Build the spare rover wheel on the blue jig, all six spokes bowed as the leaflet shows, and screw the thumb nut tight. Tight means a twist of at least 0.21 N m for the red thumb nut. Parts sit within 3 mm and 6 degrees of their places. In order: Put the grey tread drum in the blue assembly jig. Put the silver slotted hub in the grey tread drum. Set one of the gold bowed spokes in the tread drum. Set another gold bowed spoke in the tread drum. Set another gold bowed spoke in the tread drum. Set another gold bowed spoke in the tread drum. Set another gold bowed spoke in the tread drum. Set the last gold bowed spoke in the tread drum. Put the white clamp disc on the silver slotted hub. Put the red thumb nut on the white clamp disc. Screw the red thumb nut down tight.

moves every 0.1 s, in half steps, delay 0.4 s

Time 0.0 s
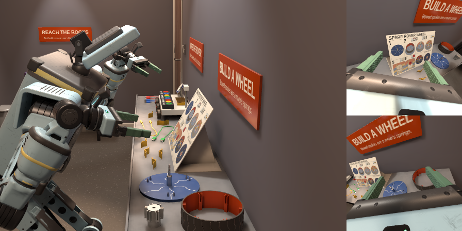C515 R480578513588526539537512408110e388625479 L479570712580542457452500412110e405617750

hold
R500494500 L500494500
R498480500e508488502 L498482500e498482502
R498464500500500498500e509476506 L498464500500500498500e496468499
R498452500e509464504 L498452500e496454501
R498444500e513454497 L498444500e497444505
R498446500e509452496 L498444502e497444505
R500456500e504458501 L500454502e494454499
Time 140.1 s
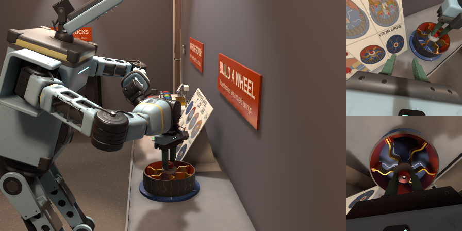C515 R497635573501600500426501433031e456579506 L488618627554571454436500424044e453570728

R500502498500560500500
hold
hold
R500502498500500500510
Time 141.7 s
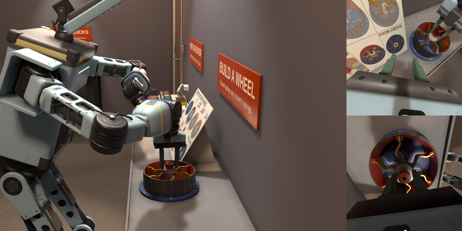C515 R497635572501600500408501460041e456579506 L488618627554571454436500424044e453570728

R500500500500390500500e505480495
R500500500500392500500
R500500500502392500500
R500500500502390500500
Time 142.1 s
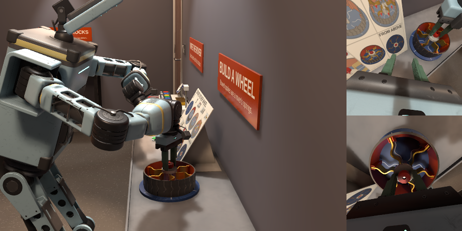C515 R497635572501600500477500403041e457577506 L488618627554571454436500424044e453570728

R500500500500390498500
R500500500500392498500
R500498500500392500500e504482499
R500500500500390500500
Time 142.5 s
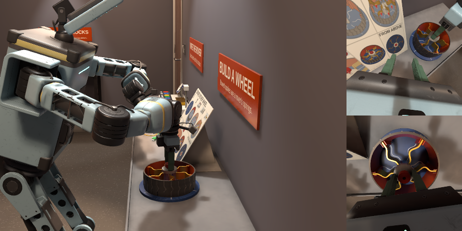C515 R497635572500600501547501412041e457574505 L488618627554571454436500424044e453570728

R502500500500390500500
R500500500500392500500
R500498500500392500500
R498500500500390500500
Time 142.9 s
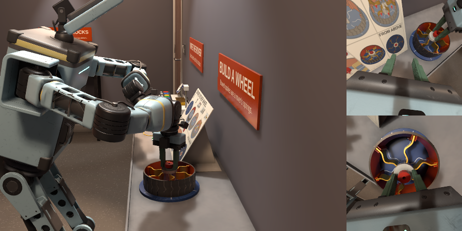C515 R497635572501600501599499484041e458570505 L488618627554571454436500424044e453570728

R500500500500390500500e502484500
R502500500500392500500
R500500500500392500500
R498502502500390500500
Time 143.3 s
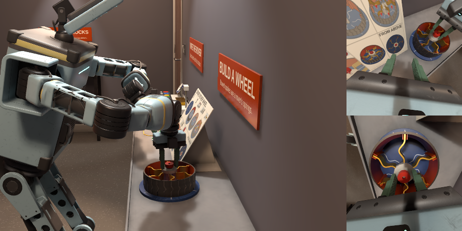C515 R497635572501600500585499553041e459569505 L488618627554571454436500424044e453570728

R500498500500390500500
R500500500500390500500
R500500500500392500500e504486501
R500500500500392500500
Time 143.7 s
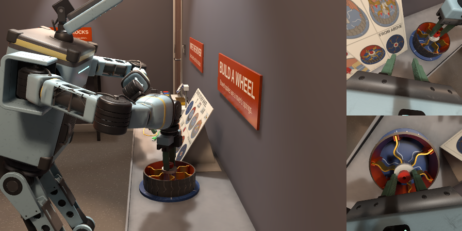C515 R497635572501600501519499598041e459566505 L488618627554571454436500424044e453570728

R500500500500420500500
R500500500500464500500
R500500500
R500500500500498500460
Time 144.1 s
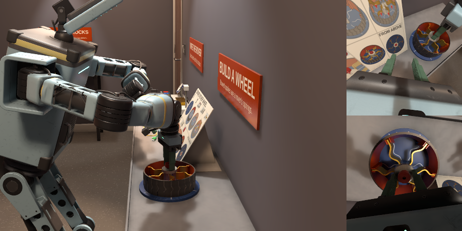C515 R497635572501600501441500581041e460564505 L488618627554571454436500424044e453570728

R500500500500500500500
hold
hold
hold
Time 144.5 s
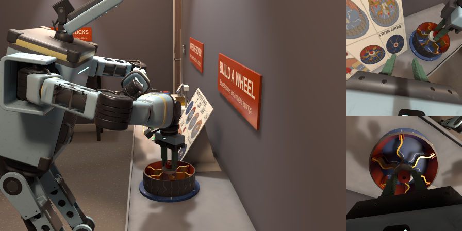C515 R497635572501600501428500570030e460564505 L488618627554571454436500424044e453570728

R500500500500528500500
R500500500500574500500
R500500500500602500500
R500500500500608500500
R500500500500608500500
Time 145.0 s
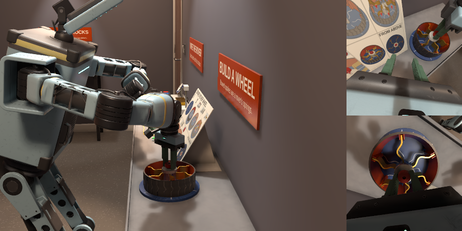C515 R497635572501600501430500572030e460564505 L488618627554571454436500424044e453570728

R500500500500608500500e500504500
R500500500500610502500
R500500500500610502500
R500500500500610500500
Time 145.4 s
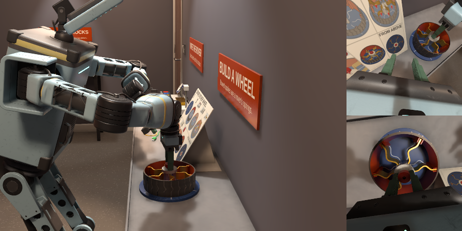C515 R497635572501600501497499600030e459566505 L488618627554571454436500424044e453570728

R500500500500610500500
R500500500500610500500
R500500500500608500500
R500500500500608500500
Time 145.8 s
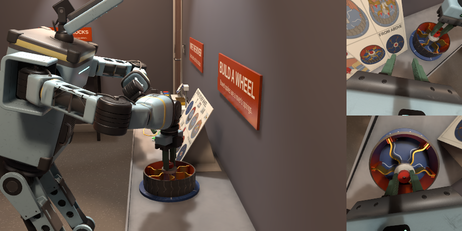C515 R497635572501600501571499570030e459568505 L488618627554571454436500424044e453570728

R500500500500610502500e500506502
R500500500500610502500
R502500500500610500500
R502500500500610500500
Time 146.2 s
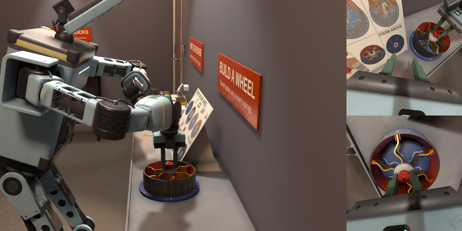C515 R497635572501600501600499496030e458571505 L488618627554571454436500424044e453570728

R502500500500610500500
R502500500500610500500
R502502500500608500500
R502502500500608500500e496508499
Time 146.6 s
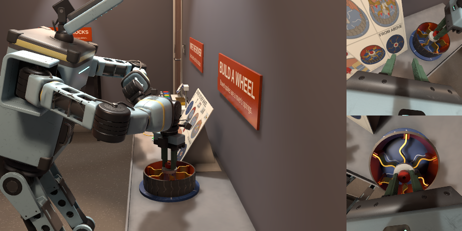C515 R497635572501600500564500423029e458573505 L488618627554571454436500424044e453570728

R502502498500610500500
R502502498500610500500
R502502498500610500500
R500502498500610500500
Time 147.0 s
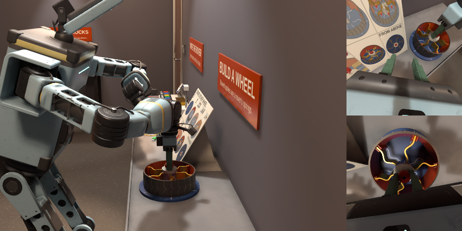C515 R497635572501600501488501401029e457576505 L488618627554571454436500424044e453570728

R500502498500610500500
R500502498500608500500
R500502498500608500500
R500502498500582500500
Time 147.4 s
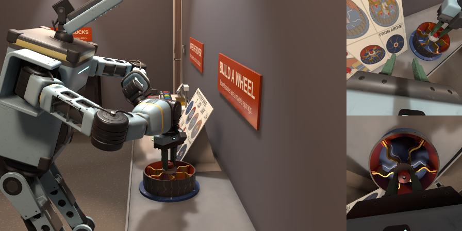C515 R497635573501600501419501442029e456579506 L488618627554571454436500424044e453570728

R500502498500538500500
hold
hold
R500502498500498500511
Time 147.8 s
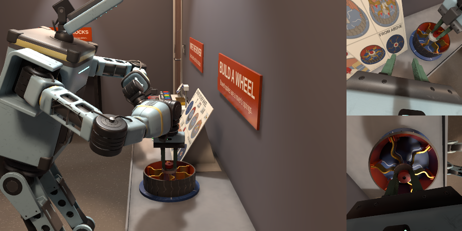C515 R497635573501600501402501522029e455583507 L488618627554571454436500424044e453570728

hold
hold
hold
R500500500500490500500
